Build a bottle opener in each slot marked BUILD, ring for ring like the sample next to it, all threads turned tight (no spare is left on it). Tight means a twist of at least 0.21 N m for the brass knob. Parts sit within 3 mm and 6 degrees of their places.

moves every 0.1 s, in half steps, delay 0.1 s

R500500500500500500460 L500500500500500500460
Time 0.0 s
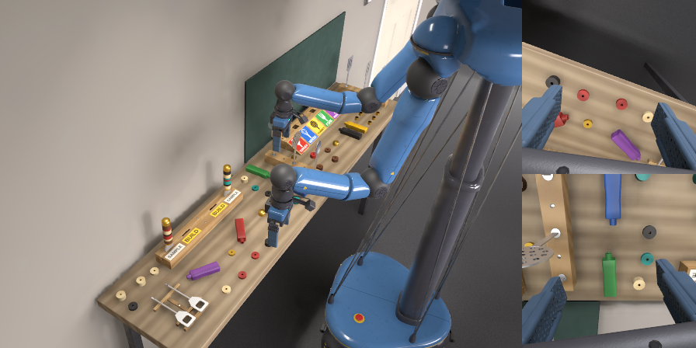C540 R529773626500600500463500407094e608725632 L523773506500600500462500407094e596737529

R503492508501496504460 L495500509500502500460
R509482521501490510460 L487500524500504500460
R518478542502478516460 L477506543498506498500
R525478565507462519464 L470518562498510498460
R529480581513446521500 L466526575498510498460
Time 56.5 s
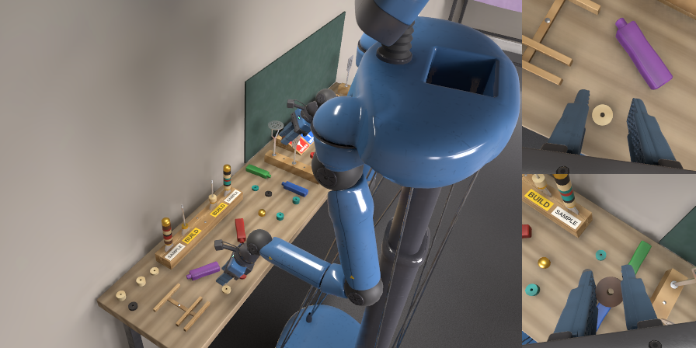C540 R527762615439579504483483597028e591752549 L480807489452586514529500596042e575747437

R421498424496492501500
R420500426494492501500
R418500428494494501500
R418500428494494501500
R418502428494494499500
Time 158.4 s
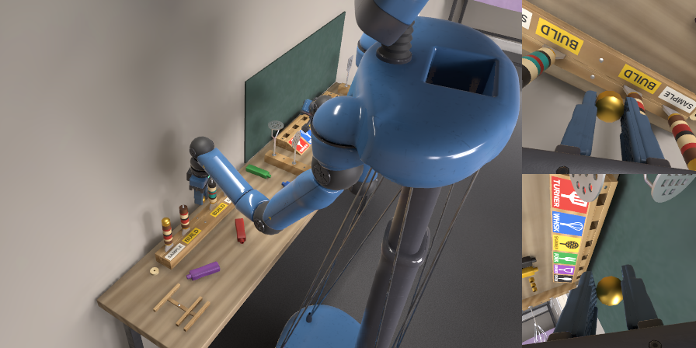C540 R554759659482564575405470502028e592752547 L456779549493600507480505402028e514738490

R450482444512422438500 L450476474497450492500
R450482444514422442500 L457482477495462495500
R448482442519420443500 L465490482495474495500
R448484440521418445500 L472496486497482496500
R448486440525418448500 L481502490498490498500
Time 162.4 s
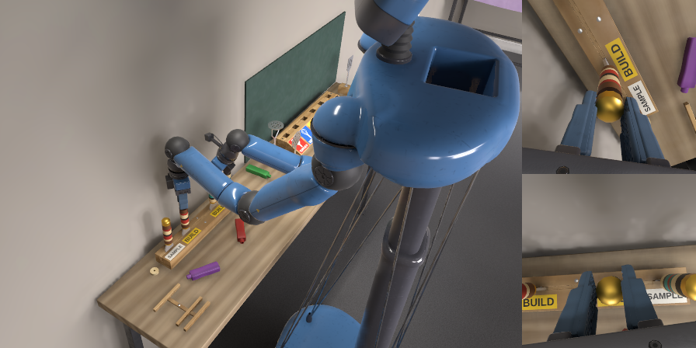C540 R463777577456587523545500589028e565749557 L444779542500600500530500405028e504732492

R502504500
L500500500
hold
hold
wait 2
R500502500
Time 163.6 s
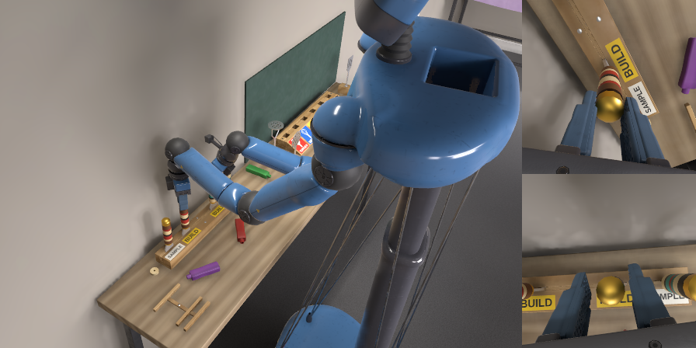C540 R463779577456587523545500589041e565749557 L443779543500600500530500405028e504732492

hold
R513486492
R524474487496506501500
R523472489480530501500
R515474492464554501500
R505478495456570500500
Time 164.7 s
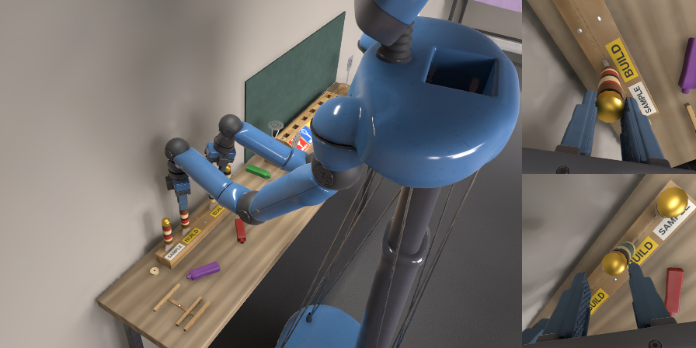C540 R466770574473596510595524521041e554746559 L443779543500600500530500405028e504732492

R495500495480562483500
R494502497484554484500
R494504499488546485500
R496504499492540485500
R498508498496532486500
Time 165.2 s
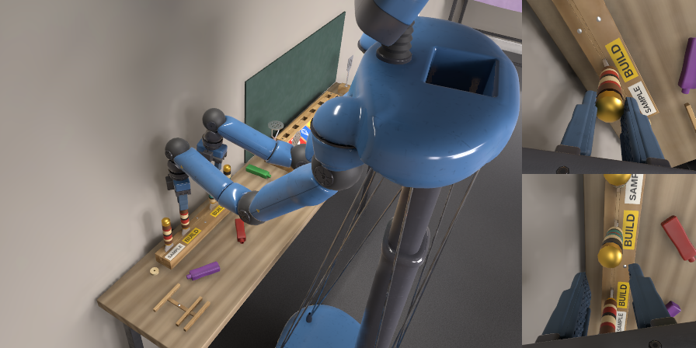C540 R464770573492600502593508463041e543740561 L443779543500600500530500405028e504732492

R498514498499524490500
R500516498499514494500
R500512500
R500506500
hold
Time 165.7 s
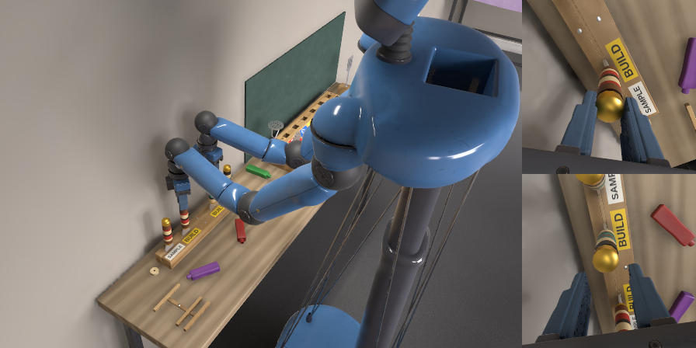C540 R463774573501600500584500446041e539737562 L443779542500600500530500405028e504732492

hold
hold
hold
R507512509
R513524519
R510528517
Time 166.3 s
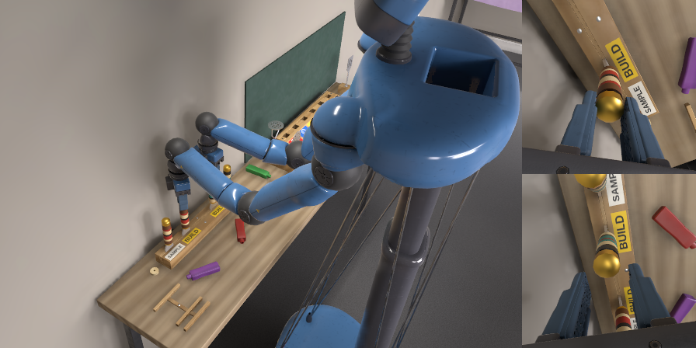C540 R465777575500600500584500446041e541738562 L443779542500600500530500405028e504732492

R505526507
R502516502
hold
hold
R500498498500500500460
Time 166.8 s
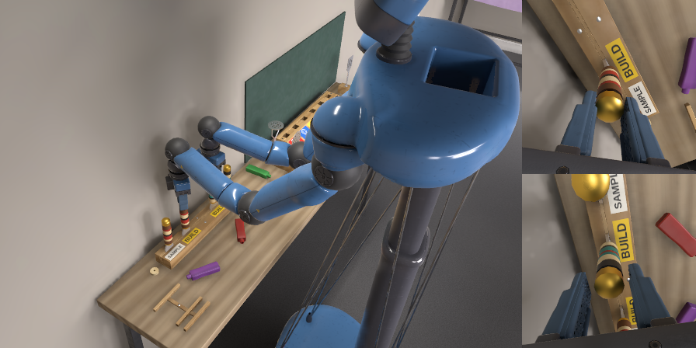C540 R465781576500600500584500446041e542739563 L443779543500600500530500405028e504732492

hold
hold
hold
hold
hold
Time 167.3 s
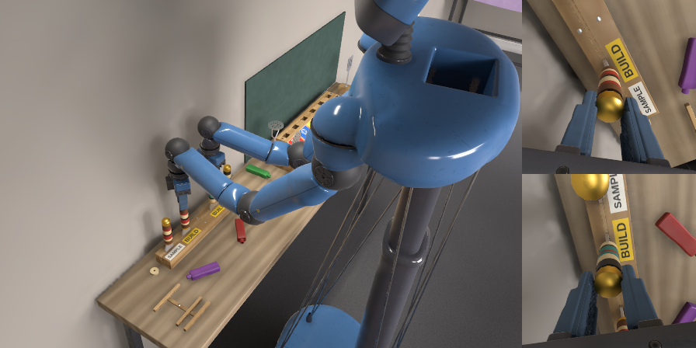C540 R465781576500600500584500446028e542739563 L443779543500600500530500405028e504732492

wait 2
R502500500 L500502500
R502502500500504500500 L500504500500504500500
R500502500500522500500 L502502498500524500500
R500502500500546500500 L502500500500546500500
R500502500500570500500 L500500500500568500500
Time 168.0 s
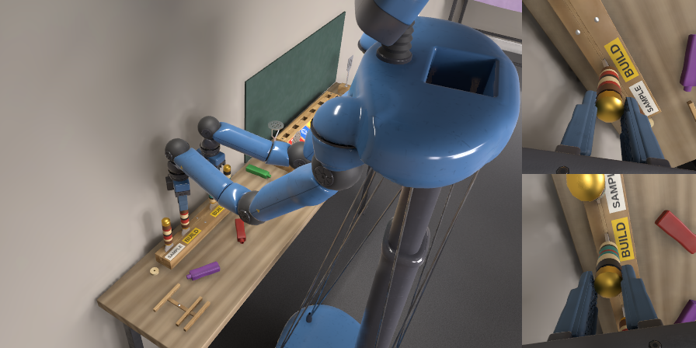C540 R465781576500600500580500440028e542739563 L444780542500600500522500403028e504732492

R500502500500588500500 L500500500500588500500
R500502500500596500500 L500500500500596500500
R502502500500596500500 L500500500498596500500
R502502500500596500500 L500500500498596500500
R500502500500598500500 L500500500500596500500
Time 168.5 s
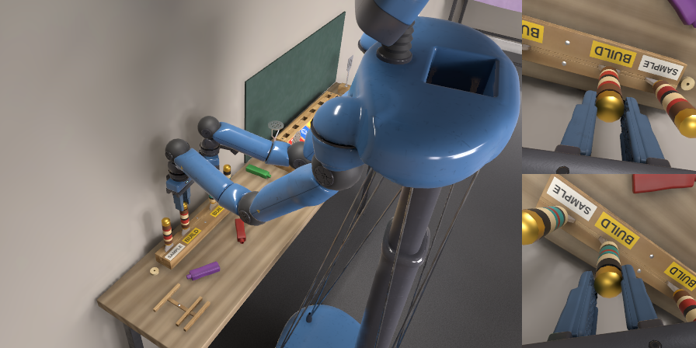C540 R465781576500600500513500401028e542739563 L444780542500600500445500416028e504732492

R500502500500598500500 L500500500500596500500
R500502500500596500500 L500500500500596500500
R502502500500596500500 L500500500498596500500
R502502500500596500500 L500500500498596500500
R500502500500596500500 L500500498500596500500
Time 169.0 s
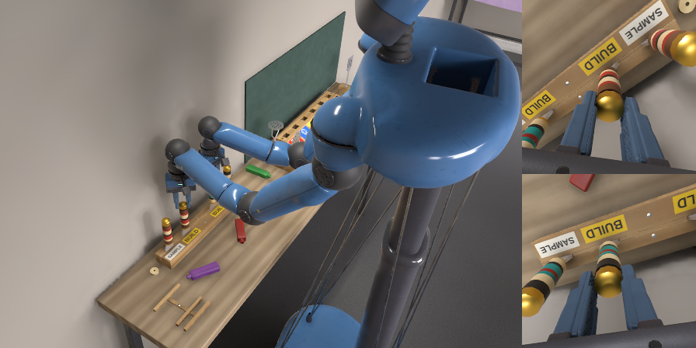C540 R465781576500600500422500437028e542739563 L444780543500600500400500502028e504732492

R500502500500594498500 L500500498500594500500
R500500500500578498500 L500500498500578500500
R502500500500558500511 L498500500500558500511
R502500500500532500500 L498500500500532500500
R500500500500508500500 L500500500500508502500
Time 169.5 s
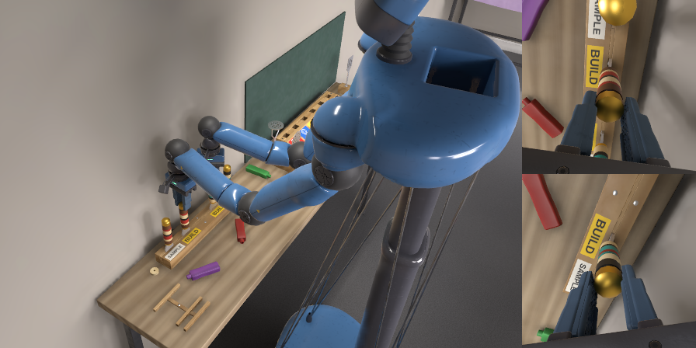C540 R465781576500600500400500501028e542739563 L444780542500600500424500565028e504732491

R500500498500478498500 L500500500500480502500
R500500498500448498500 L500500500500452500500
R500500500500422500500 L500498500500426500500
R500500500500402500500 L500498500500410500500
R500498500500394500500 L502500500500402500500
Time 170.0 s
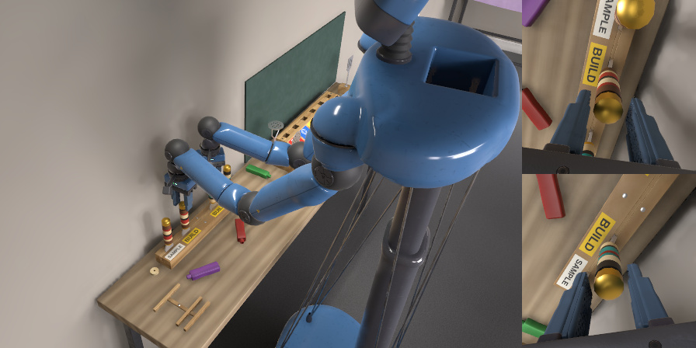C540 R465781576500600500405500470039e542739563 L443780542500600500408500540039e504732491

R500498500500394500500 L502500500500400500500
R502498500500394500500 L500500500500400500500
R502500500500392500500 L500498500500400500500
R500500500500392500500 L500498500500400500500
R500500500500392500500 L500500500500400500500
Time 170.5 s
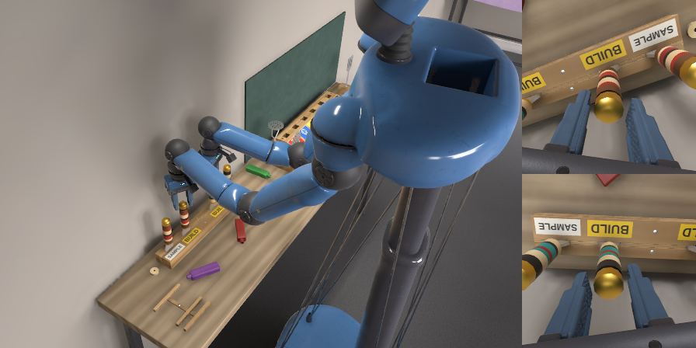C540 R465781576500600500476500403039e542739563 L443780542500600500414500448039e504732492

R500500500500392500500 L500500500500402500500
R500500500500396500461 L500500500500404500461
R500498500500414500500 L502500500500418500500
R500498500500436500500 L502500500500440500500
R502500500500464500500 L502500500500468500500
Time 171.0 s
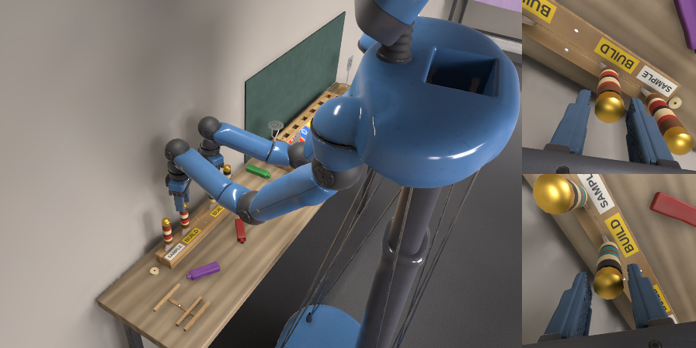C540 R465781576500600500571500429030e542739563 L444780543500600500492500400039e504732492

R502500500500494500500 L500500500500494500500
R500500500500524500500 L500500500500524500500
R500500500500552500500 L500500500500552500500
R500500500500578500500 L500500500500578500500
R500500500500598500500 L500500500500596500500
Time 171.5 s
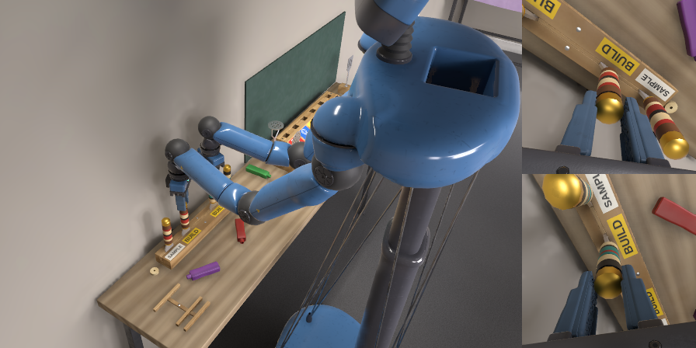C540 R465781576500600500563500422028e542739563 L444780543500600500481500402028e504732492

R500500500500606500500 L500500500500606500500
R502500500500606500500 L500500500500608500500
R502500500500606500500 L500500500500606500500
R500500500500606500500 L500500500500606500500
R500500500500608500500 L502500500500608500500
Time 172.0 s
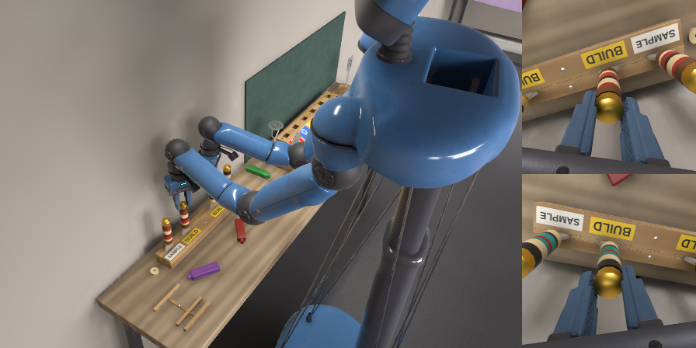C540 R465781576500600500471500404028e542739563 L444780542500600500408500461028e504732492

R500500500500608500500 L502500500500608500500
R500500500500606500500 L500500500500606500500
R500500500500604500500 L500500500500604500500
R500500500500586500500 L500500500500586500500
R500500500500564500500 L500500500500564500500
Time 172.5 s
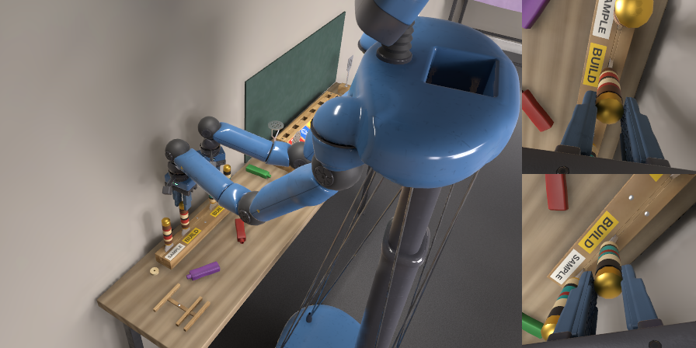C540 R465781576500600500403500475028e542739563 L444780542500600500418500558028e504732492

R502500500500536500500 L500500500500536500500
hold
hold
R500500498500502500510 L500500500500502500511
R500500498500498500500 L500500500500498500500
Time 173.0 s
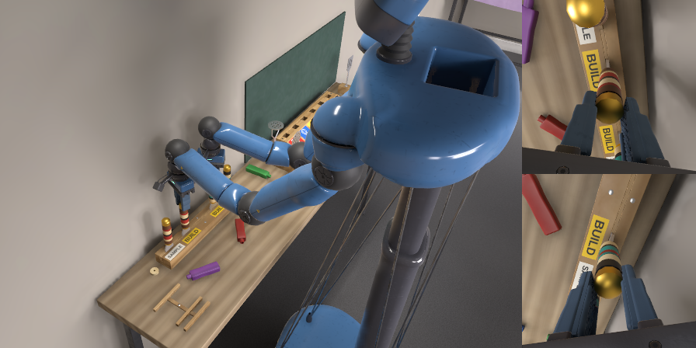C540 R465781576500600500400500505028e542739563 L444780542500600500439500580028e504732492

R500500500500476500500 L500500500500476500500
R500500500500450500500 L500500500500450500500
R500500500500422500500 L500500500500422500500
R500498500500402500500 L502498500500402502500
R500498500500394498500 L502498500500394502500
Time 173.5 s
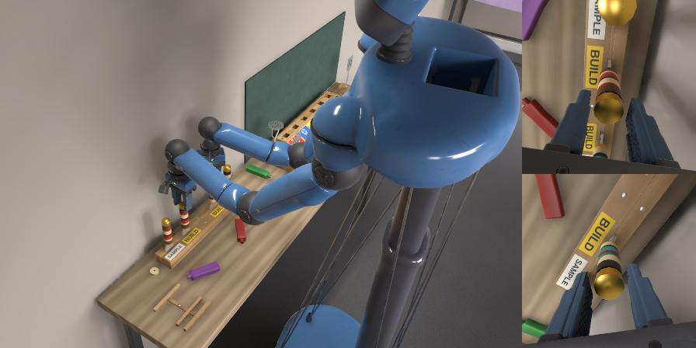C540 R465781576500600500405500469038e542739562 L443781542500600500415500553039e504732492

R502500500500392498500 L500500500500392500500
R502500500500392500500 L500500500500392500500
R500498500500394500500 L500498500500392500500
R500498500500394500500 L500500500500394500500
R500500500500392500500 L500500500502394500500
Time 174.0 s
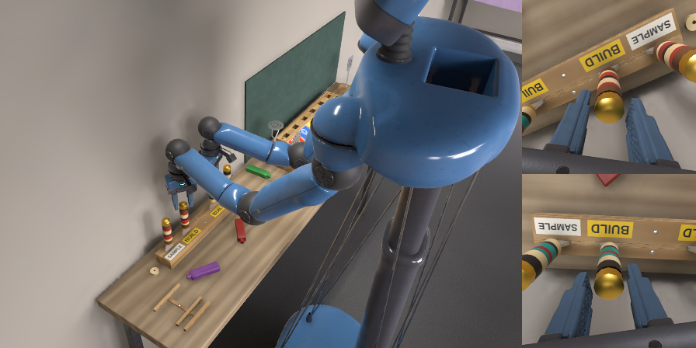C540 R465781576500600500476500403038e542739563 L444780543500600500411500455039e504732492

R500500500500392500500 L500498500502392500500
R500500500500396500462 L500498498500396500461
R500498500500414500500 L500500500500414500500
R500498500500436500500 L502500500500436500500
R500500500500464500500 L502500500500464500500
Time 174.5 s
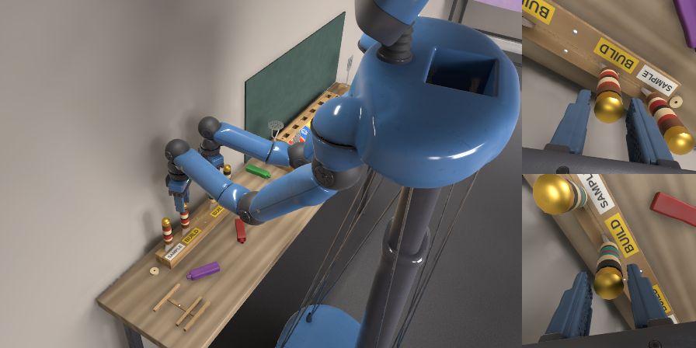C540 R465781576500600500566500425038e542739563 L443780542500600500485500401038e504732492

R502500500500492500500 L502500500500492500500
R502500500500524500500 L500500500500524500500
R500500500500552500500 L500500500500552500500
R500500500500578500500 L500500500500578500500
R500500500500598500500 L500500500500598500500
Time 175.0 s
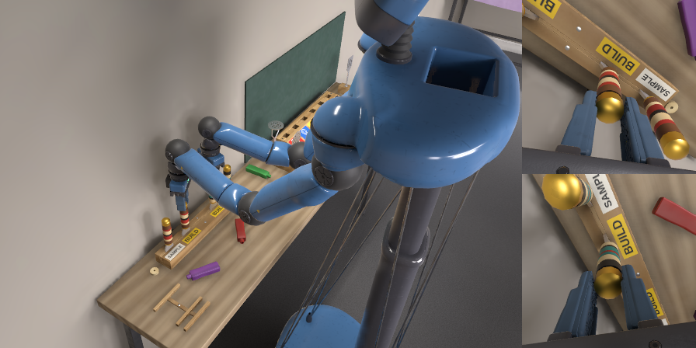C540 R465781576500600500557500418028e542739563 L444780543500600500474500404028e504732491

R500500500500606500500 L500500500498604500500
R500500500500606500500 L502500500498606500500
R502500500500606500500 L502500500500608500500
R502500500500608500500 L500500500500608500500
R500500498500608500500 L500500500500606500500
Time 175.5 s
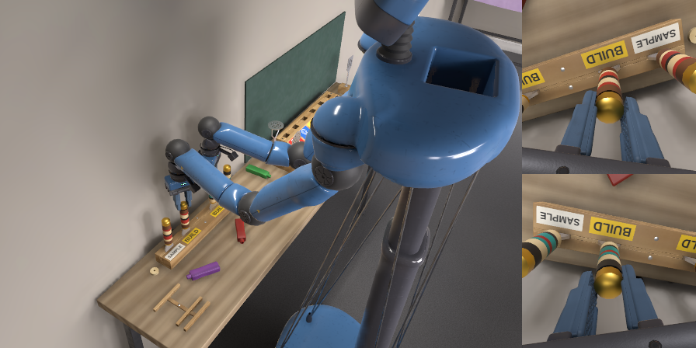C540 R465781576500600500471500404028e542739563 L444781543500600500408500461028e505732491

R500500500500606500500 L500500500500606500500
R500500500500606500500 L500500500500608500500
R500500500500604500500 L500500500500604500500
R500500500500588500500 L500500500500586500500
R500500500500564500510 L500498500500564500511
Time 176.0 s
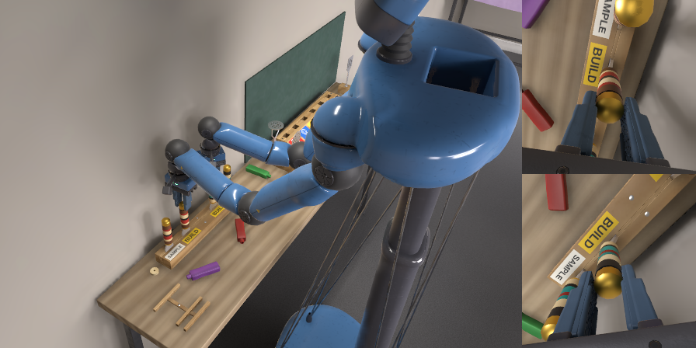C540 R465781576500600500402500483028e542739563 L444781543500600500423500564028e504732492

R500500500500536500500 L500498500500536500500
R502500500500510500500 L500498500500510502500
R502500500500478500500 L500500500500478502500
R500498500500448500500 L502500500500450500500
R500498500500422500500 L500498500500422500500
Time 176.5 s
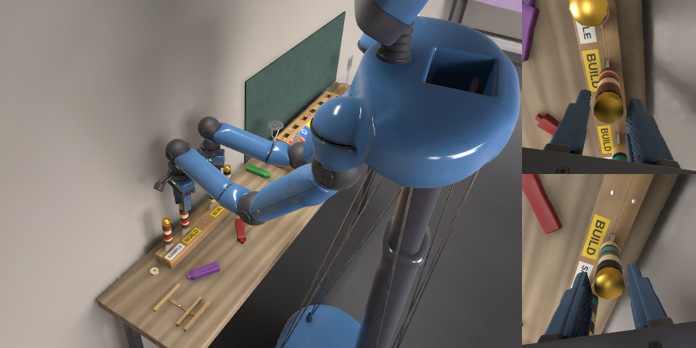C540 R465781576500600500400500498038e542739563 L444781543500600500434500575039e505732492

R500498498500402500500 L500500500500402500500
R500500498500394500500 L500500498500394500500
R500500500500392500500 L500500498500392500500
R502500500500392500500 L500500500500392500500
R502500500500394500500 L500498500502394500500
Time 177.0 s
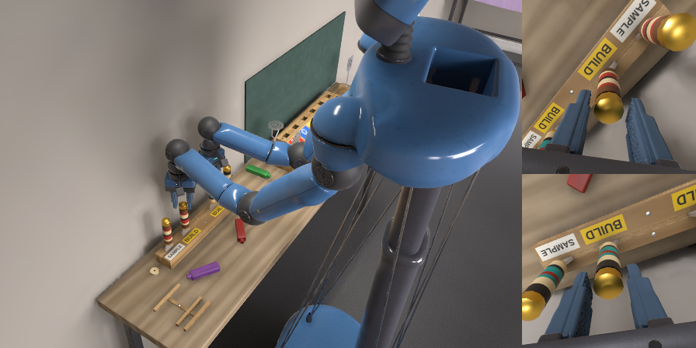C540 R465781576500600500448500414038e542739563 L444781542500600500401500485039e504732492

R500500500500394500500 L502498500502394500500
R500498500500392500500 L502500500500392500500
R500498500500392500500 L500500500500392500500
R500500500500396500462 L500498500500396500461
R500500500500414500500 L500498500500412500500
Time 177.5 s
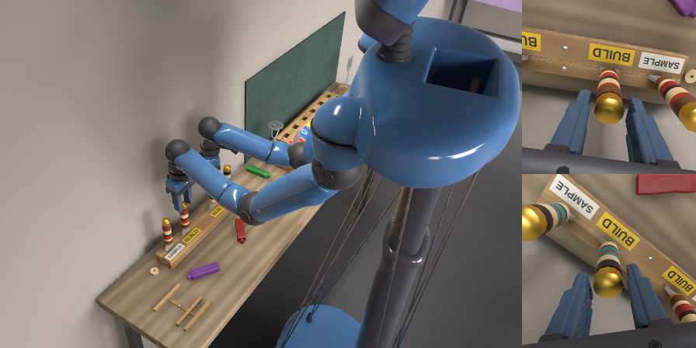C540 R465781576500600500537500407038e542739563 L444781542500600500453500412039e504732491

R500498500500436500500 L500500500500436500500
R500500500500464500500 L500500500500466500500
R500500500500492500500 L502500500500492500500
R502500500500524500500 L502500500500524500500
R502500500500552500500 L500500500500552500500
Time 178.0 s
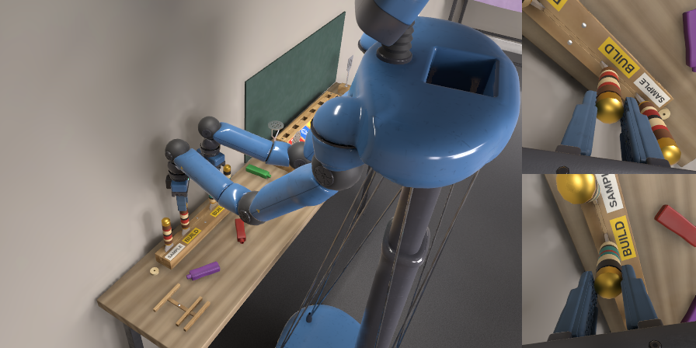C540 R465781576500600500577500436028e542739563 L444780542500600500500500400028e504732492

R500500500500578500500 L500500500500578500500
R500500500500598500500 L500500500500596500500
R500500500500606500500 L500500500500604500500
R500500500500606500500 L500500500500608500500
R502500500500606500500 L500500500500608500500
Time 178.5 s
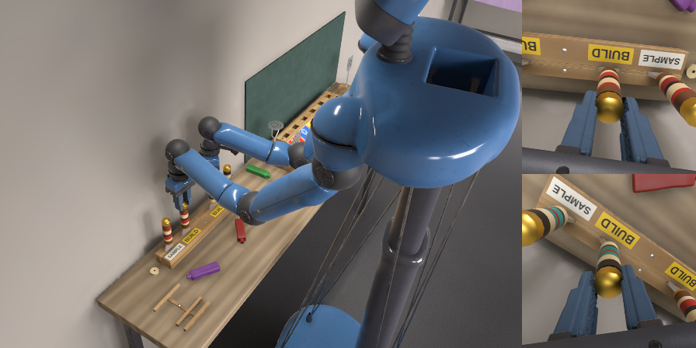C540 R465781576500600500511500401028e542739563 L444780543500600500431500427028e504732491

R502500500500606500500 L500500500500606500500
R500500500500608498500 L500500500500606500500
R500500500500608498500 L500500500500608500500
R502500500500606500500 L500500500500608500500
R502500500500604500500 L500500500500604500500
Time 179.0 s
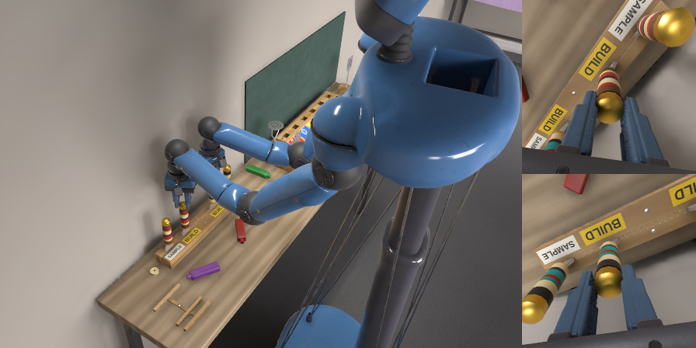C540 R465781576500600500421500439028e542739563 L444780543500600500402500521028e504732492

R500500500500588500500 L502500500500586502500
R500500498500564500500 L502500500500564502500
R500500498500534500500 L500500500500536500500
hold
R500500500
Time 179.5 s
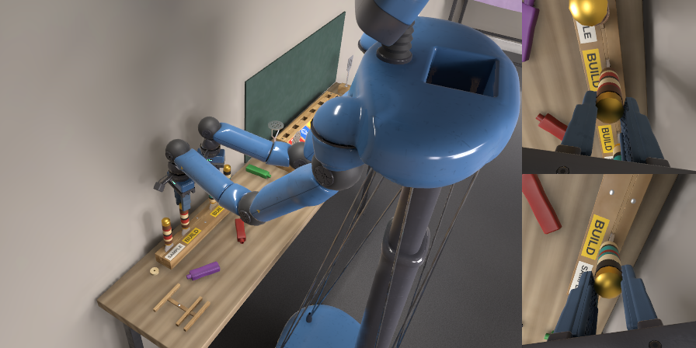C540 R465781576500600501400500505028e542739562 L444781543500600500440500580028e504732492

hold
R500500500498500500511 L500500500500500500511
R500500500500502500500
R500500500500498500500 L500500500500498502500
R500500500500476500500 L500500500500476502500
